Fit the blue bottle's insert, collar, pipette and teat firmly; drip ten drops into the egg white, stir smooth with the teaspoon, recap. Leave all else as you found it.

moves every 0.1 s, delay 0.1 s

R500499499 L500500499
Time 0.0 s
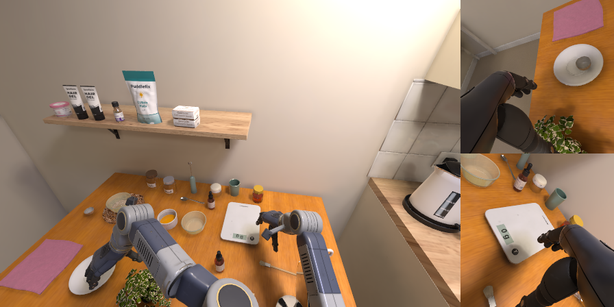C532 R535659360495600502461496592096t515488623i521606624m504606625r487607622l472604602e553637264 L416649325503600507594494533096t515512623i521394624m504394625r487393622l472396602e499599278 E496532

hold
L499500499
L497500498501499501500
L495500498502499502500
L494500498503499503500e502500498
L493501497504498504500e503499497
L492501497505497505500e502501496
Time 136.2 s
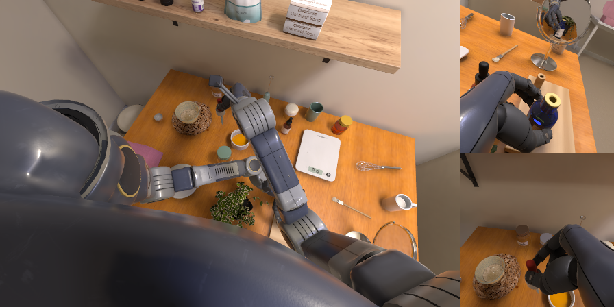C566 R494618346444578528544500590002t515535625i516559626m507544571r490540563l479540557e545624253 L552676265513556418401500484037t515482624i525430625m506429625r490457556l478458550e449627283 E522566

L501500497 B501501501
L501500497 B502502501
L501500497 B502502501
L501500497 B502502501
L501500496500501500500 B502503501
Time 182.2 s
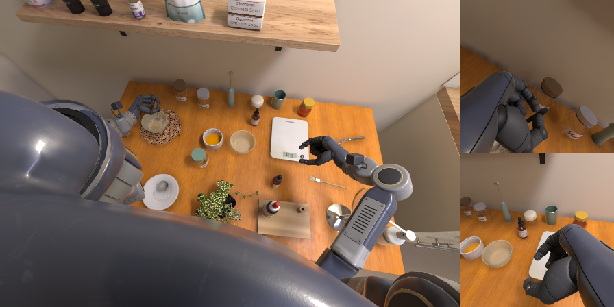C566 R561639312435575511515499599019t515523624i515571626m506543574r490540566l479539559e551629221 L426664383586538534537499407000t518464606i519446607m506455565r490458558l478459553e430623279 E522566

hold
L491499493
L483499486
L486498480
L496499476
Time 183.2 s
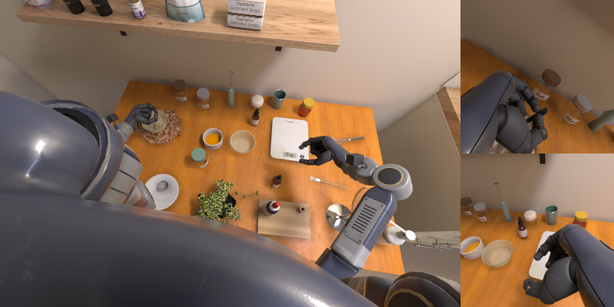C566 R561639312435575511515499599019t515523624i515571626m506543574r490540566l479539559e551629221 L426664371586538534538499407000t518464606i519446607m506455565r490458558l478459553e438626271 E522566

L514499517
L504499521
L494499522
L485499516e477491516
L479499508
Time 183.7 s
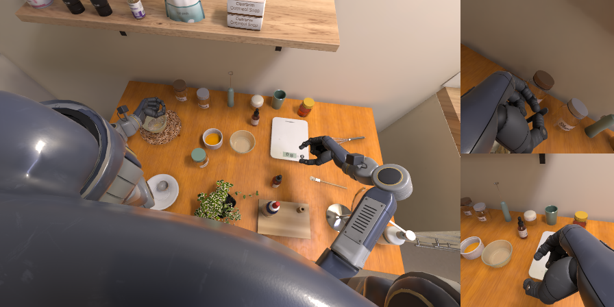C566 R560639312435575511515499599019t515523624i515571626m506543574r490540566l479539559e551629221 L431664380586538534537499407000t518464606i519446607m506455565r490458558l478459553e435625275 E522566

L477499498
L480499489
L487499480
L496499476
L507499477
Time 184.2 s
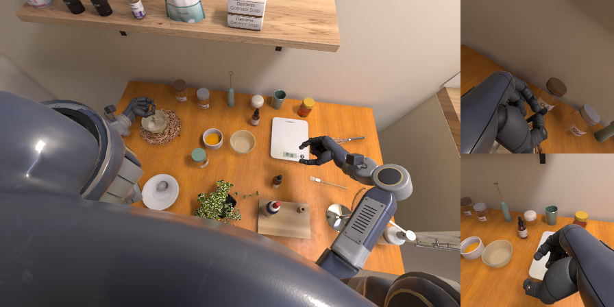C566 R561639312435575511515499599019t515523624i515571626m506543574r490540566l479539559e551629221 L421664378586538534537499407000t518464606i519446607m506455565r490458558l478459553e429623277 E522566

L516499481
L522499490
L523499500
L520499510
L515499517
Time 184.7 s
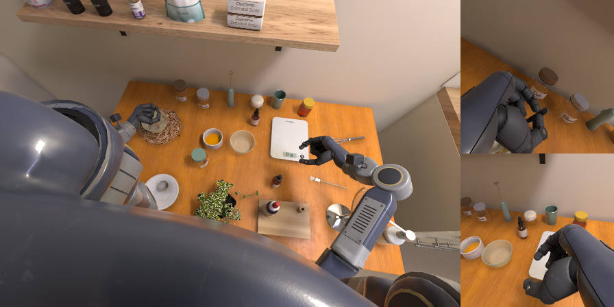C566 R560639312435575511515499599019t515523624i515571626m506543574r490540566l479539559e551629221 L429664371586538534537499407000t518464606i519446607m506455565r490458558l478459553e439627270 E522566

L504499521
L494499521
L484499516
L478499509
L478499498
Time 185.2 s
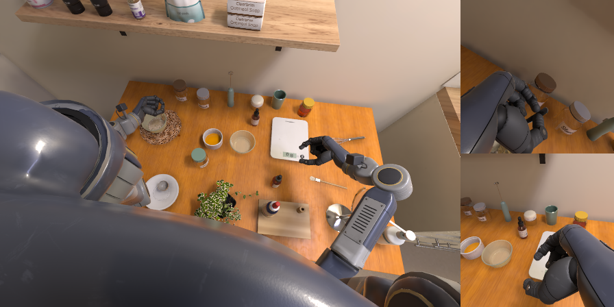C566 R560639312435575511515499599019t515523624i515571626m506543574r490540566l479539559e551629221 L429664382586538534537499407000t518464606i519446607m506455565r490458558l478459553e432624277 E522566

L480499488
L487499480
L496499476
L507499477
L516499481
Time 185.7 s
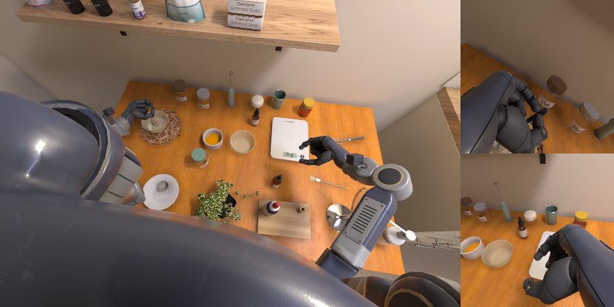C566 R561639312435575511515499599019t515523624i515571626m506543574r490540566l479539559e551629221 L420664375586538534537499407000t518464606i519446607m506455565r490458558l478459553e431623275 E522566

L522499490
L524499500
L520499510
L514499517
L504499521
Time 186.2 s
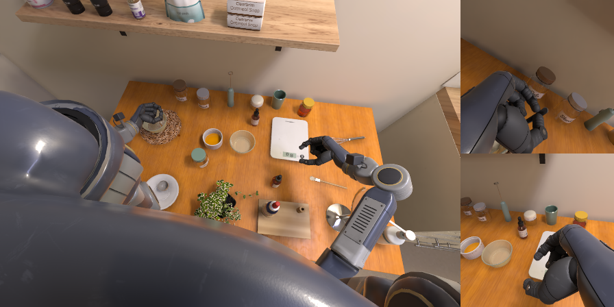C566 R560639312435575511515499599019t515523624i515571626m506543574r490540566l479539559e551629221 L431664373586538534537499407000t518464606i519446607m506455565r490458558l478459553e439627271 E522566

L494499521
L485499516
L479499509
L477499498
L480499488
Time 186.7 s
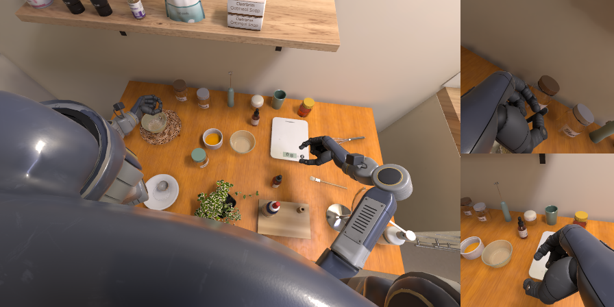C566 R561639312435575511515499599019t515523624i515571626m506543574r490540566l479539559e551629221 L426664382586538534537499407000t518464606i519446607m506455565r490458558l478459553e431623279 E522566

L487499480
L496499476
L507499477e512507481
L516499481
L521499490
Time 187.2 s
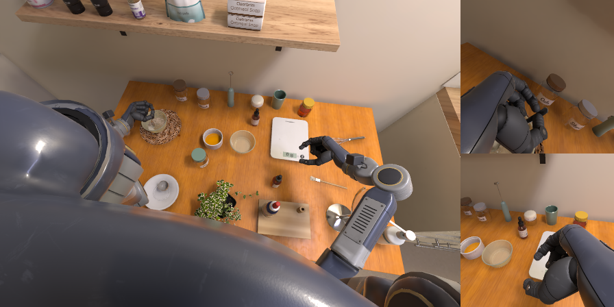C566 R561639312435575511515499599019t515523624i515571626m506543574r490540566l479539559e551629221 L422664373586538534538499407000t518464606i519446607m506455565r490458558l478459553e433624273 E522566

L524499500
L521499510
L514499517
L503499521
L494500521
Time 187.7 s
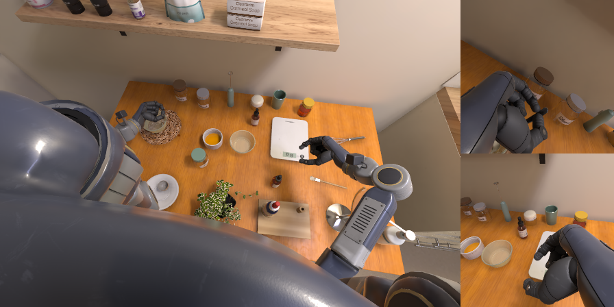C566 R560639312435575511515499599019t515523624i515571626m506543574r490540566l479539559e551629221 L432664375586538534537499407000t518464606i519446607m506455565r490458558l478459553e438626271 E522566

L485499516
L481499510
L487499504
hold
hold
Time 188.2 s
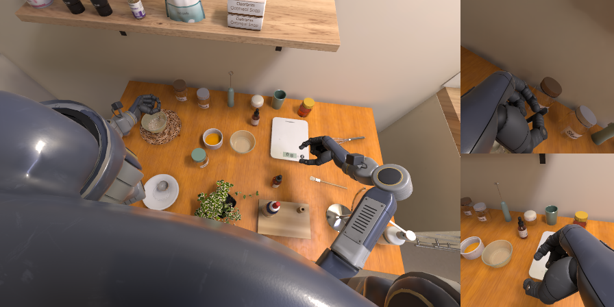C566 R561639312435575511515499599019t515523624i515571626m506543574r490540566l479539559e551629221 L426664383586538534537499407000t518464606i519446607m506455565r490458558l478459553e430623279 E522566

hold
hold
L500499499
hold
hold
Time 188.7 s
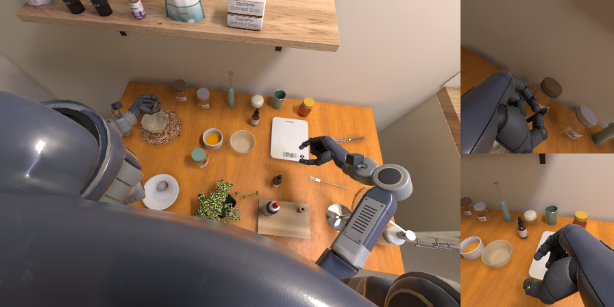C566 R561639312435575511515499599019t515523624i515571626m506543574r490540566l479539559e551629221 L426664383586538534537499407000t518464606i519446607m506455565r490458558l478459553e430623279 E522566

hold
hold
hold
hold
hold
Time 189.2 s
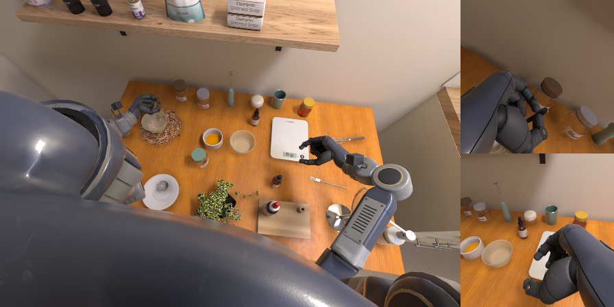C566 R561639312435575511515499599019t515523624i515571626m506543574r490540566l479539559e551629221 L426664383586538534537499407000t518464606i519446607m506455565r490458558l478459553e430623279 E522566

hold
hold
Li500503498
hold
hold
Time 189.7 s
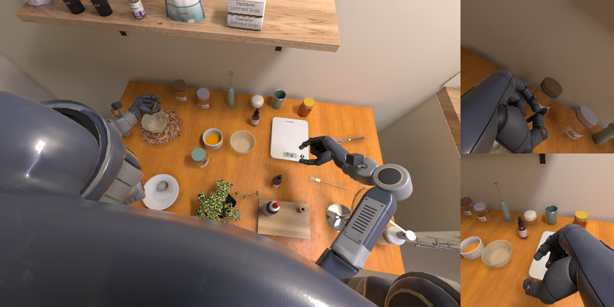C566 R561639312435575511515499599019t515523624i515571626m506543574r490540566l479539559e551629221 L426664383586538534537499407000t518464606i519446607m506455565r490458558l478459553e430623279 E522566

hold
hold
hold
hold
hold
